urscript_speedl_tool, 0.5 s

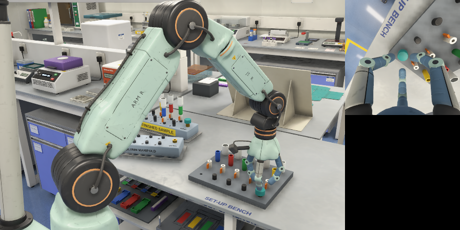R 246 563 866, 0 100 0, 43 0 90, 38, tips 0 -27 147, 23 13 146, -24 13 146. Base. Camera 635, -1 37 93, 100 4 0

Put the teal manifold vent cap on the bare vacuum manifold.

speedl(in_tool([0.000, 0.000, 0.003, 0.00, 0.00, 0.00]), a=5)
rq_move(185)
set_thumb([0.000, 0.000, 0.000])
set_index([0.000, 0.000, 0.000])
set_middle([0.000, 0.000, 0.000])
set_base([0.000, 0.000, 0.000])
